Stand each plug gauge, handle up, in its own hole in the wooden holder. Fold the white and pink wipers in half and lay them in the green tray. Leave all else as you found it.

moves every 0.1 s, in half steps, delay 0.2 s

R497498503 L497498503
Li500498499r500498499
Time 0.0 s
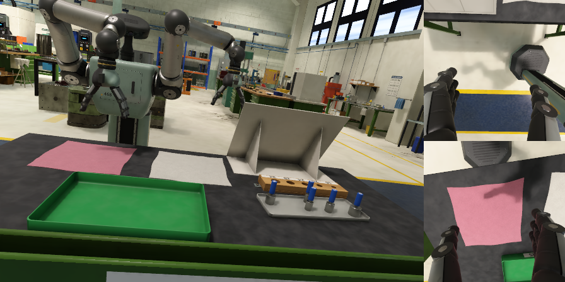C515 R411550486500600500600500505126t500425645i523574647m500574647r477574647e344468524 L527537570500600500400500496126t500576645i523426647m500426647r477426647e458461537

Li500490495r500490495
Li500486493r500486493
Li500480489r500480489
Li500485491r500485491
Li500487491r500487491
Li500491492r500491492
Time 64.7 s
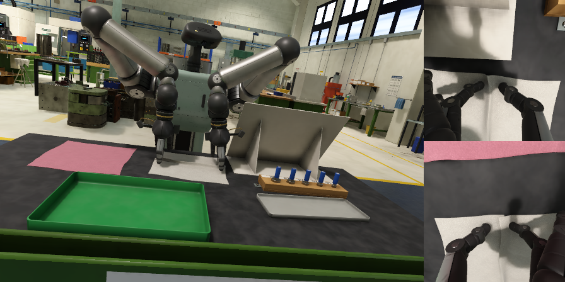C515 R466585481500600499493501600032t500485645i523603629m500534647r477603629e400477489 L521585485519598500507499400024t500516645i523398629m500474647r477402633e566473507

Rt500506500 Lt500495500m500506500
Rt500506500 Lt500495500m500507499
Rt500506499 Lt500495500
Rt500507499 Lt500495500m500507499
Rt500507499m500499500 Lt500495500m500507500
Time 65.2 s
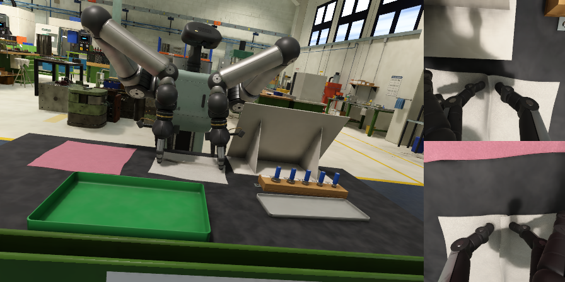C515 R466585481500600499493501600026t500491646i523603629m500535647r477603629e400477489 L521585485519598500507499400015t500509645i523398629m500477647r477402633e566473507

Rt500509496i500498502m500485497r500498502 Lt500495500m500506500
Rt500516491i500495505m500471492r500495505 Lt500495500m500506500
Rt500521486i500494505m500460485r500494505 Lm500507499
Rt500519488i500493505m500467487r500493505 Lm500507499
Rt500517490i500494505r500494505 Lm500506500
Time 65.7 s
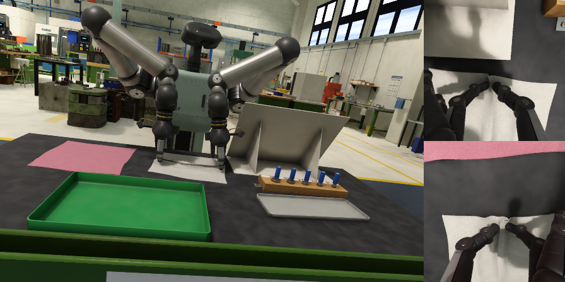C515 R466586481500600499493501600005t500501642i523600632m500524644r477600632e400477489 L521585485519598499507498400003t500505646i523398629m500484647r477402633e566473508

Rt500516491i500493505m500472489r500493505 Lm500506500
Ri500493504r500493504 Lm500507499
Ri500494504m500471488r500494504 Lt500496498m500504498
Ri500493504r500493504 Lt500487494i500501501m500517492r500497497
Ri500493504m500470488r500493504 Lt500479488i500503503m500530484r500500499
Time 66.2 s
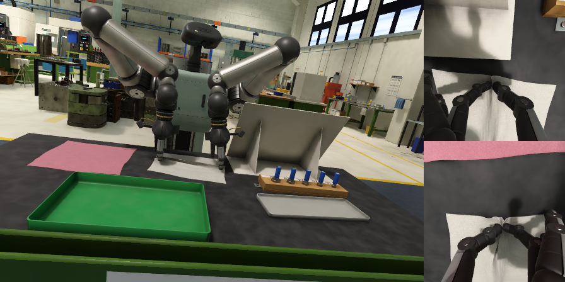C515 R466585481500600499493501600000t500505641i523589639m500522644r477589639e400477489 L521585485520598499507498400000t500505646i523398629m500488648r477402633e566473508

Lt500474483i500506505m500538476r500503502
Ri500496502r500496502 Li500506505r500504503
Ri500496502r500496502 Li500506505r500504503
Lt500475484i500506505m500537477r500502501
Ri500497501r500497501 Li500507505r500501500
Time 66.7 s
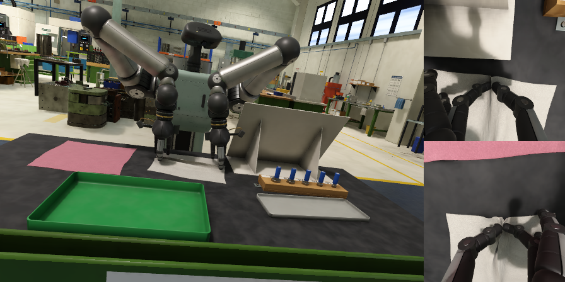C515 R466585481500600499493501600000t500505641i523582644m500522644r477582644e400477489 L521585485519598499507498400000t500504646i523403634m500488647r477409639e566473508

Li500507504
R500500500i500498500r500498500 L500500503i500507504r500498499
R500496500e504492504 L500494503i500507504
R500490500m500470487 L500488503i500507504
R500486503m500470487 L500484503t500477486i500507504m500534480
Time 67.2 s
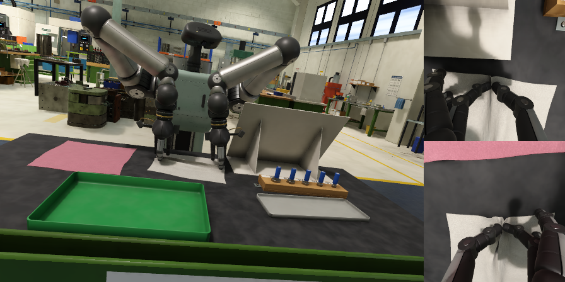C515 R466585481500600499493501600000t500505641i523577645m500522644r477577645e400477489 L521585485519598499507498400000t500504646i523413640m500488647r477414642e566473508

R500480503 L500480503t500483491i500507503m500526487r500500499
R500472503 L500472503t500487493i500506503m500520491
R500474503 L500474503
Rm500470486
R500496500
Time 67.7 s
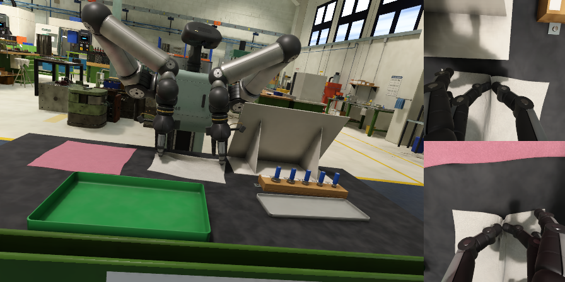C515 R466580481500600498493502600000t500505642i523577645m500521645r477577645e399474492 L521580485519598499507498400000t500504646i523422645m500488647r477415643e567471510

Li500499500r500495497
hold
hold
L500506497501500501500i500500499
L502514493504500501500t500487493i500499499m500519491
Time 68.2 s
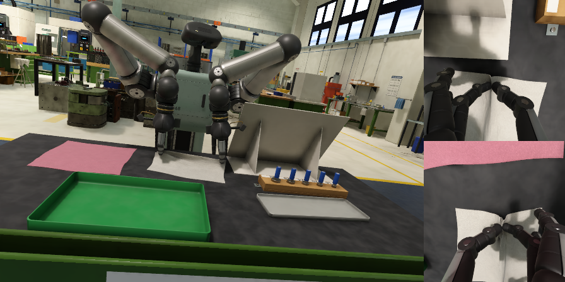C515 R466579481500600498493502600000t500505642i523577645m500521645r477577645e399473493 L521579485519598500507498400000t500504646i523422646m500488647r477414642e567470511

L502518490506500500500t500496496i500493496m500511494r500496497
L500518492506498500500t500499498i500486492m500510497r500493495
L500510497t500507499i500482489m500502499r500487490
Lt500511500i500484489m500497500r500487490
Lt500515500i500487490m500492500
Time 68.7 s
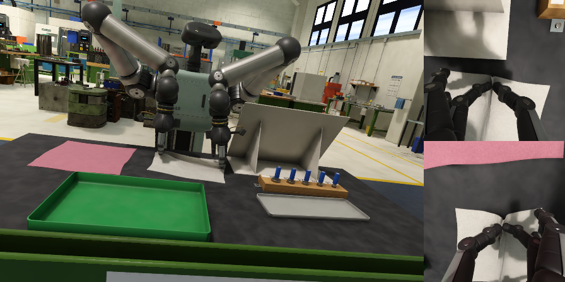C515 R466579481500600498493502600000t500504642i523577645m500521645r477577645e399473493 L521583483519598504508503400000t500506645i523414641m500489647r477410640e566473508

Lt500516500i500493494m500488500r500493494
Lt500513500i500496497m500488500
L500500500t500512500m500489500r500498498
Lt500511500m500489500
Lt500510500i500499500m500491500
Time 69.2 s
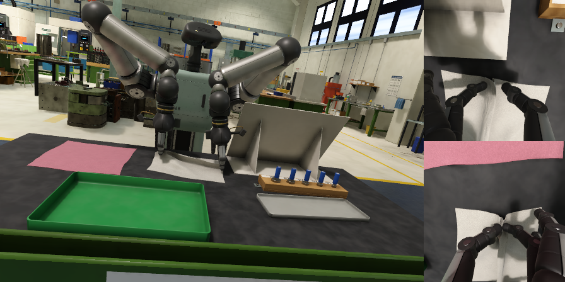C515 R466579481500600498493502600000t500504642i523577645m500521645r477577645e399473493 L522583483519598504507502400028t500524645i523398630m500478647r477398629e566473508

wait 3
Lm500499500
hold
hold
L489504500
L479510498
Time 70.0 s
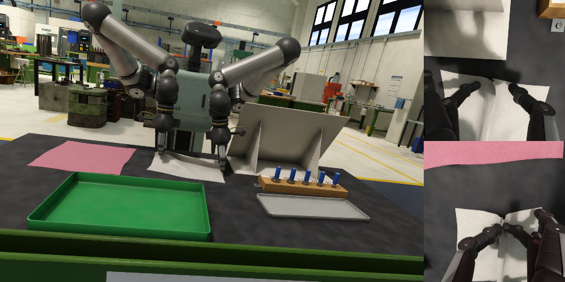C515 R466579481500600498493502600000t500504642i523577645m500521645r477577645e399473493 L522583482519598504507502400050t500535645i523397629m500467647r477397629e566473508

L483510500
L494506500
L499504501
hold
L500504503
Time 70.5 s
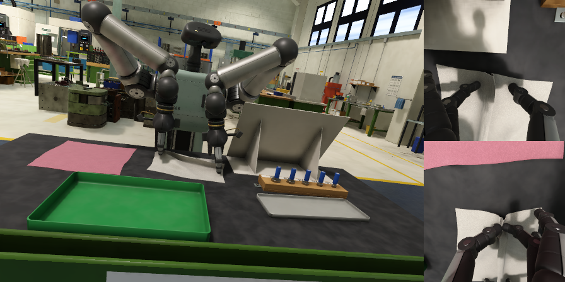C515 R465579481500600498493502600000t500504642i523577645m500521645r477577645e399473493 L518585482519598504508502400050t500535645i523397629m500467647r477397629e563475505

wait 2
Lt500497500m500504500
Lt500495500m500505500
Lm500505500
Lt500495500m500505500
Lt500495500m500505500
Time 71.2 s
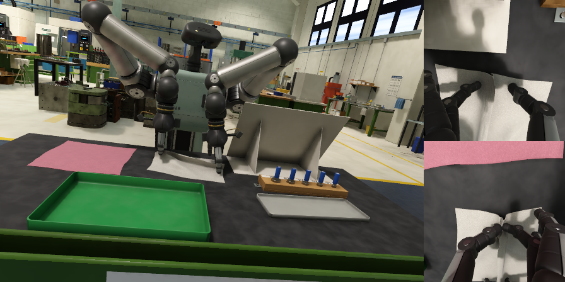C515 R466579481500600498493502600000t500504642i523577645m500521645r477577645e399473492 L518585482519598503508501400047t500534645i523397629m500470647r477397629e563475505

Lm500505500
Lt500495500m500505500
Lm500505500
Lt500494500m500505500
Lm500505500
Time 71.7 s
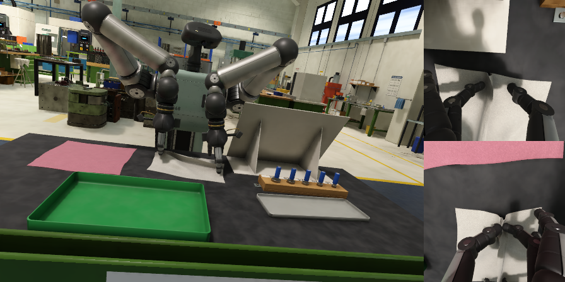C515 R466579481500600498493502600000t500504642i523577645m500521645r477577645e399473492 L518585481519598503508501400039t500533645i523397629m500476647r477397629e563475505

Lm500505500
Lt500494499m500505500
Lm500505500
Lt500494499m500505500
Lm500505500
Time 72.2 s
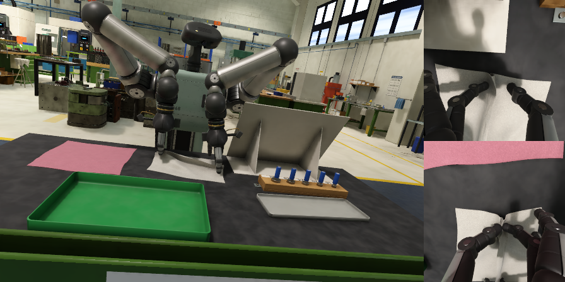C515 R466579481500600498493502600000t500504642i523577645m500521645r477577645e399473492 L518585481519598502508501400031t500532646i523397629m500483647r477397629e563475505

Lm500505500
Lm500505500
Lt500499500m500506500
Lm500506500
Lm500506500
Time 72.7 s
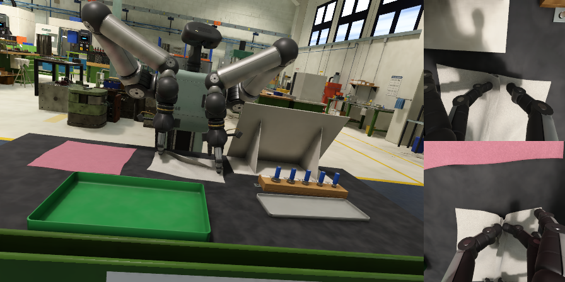C515 R466579481500600498493502600000t500504642i523577645m500521645r477577645e399473493 L518585481519598503508501400024t500531645i523397629m500490647r477397629e563475505

Lm500507499
Lm500503498
L501504501t500488497i500502502m500516492r500503502
Lt500479494i500505504m500527483r500506505
Lt500473491i500506505m500532478r500506505
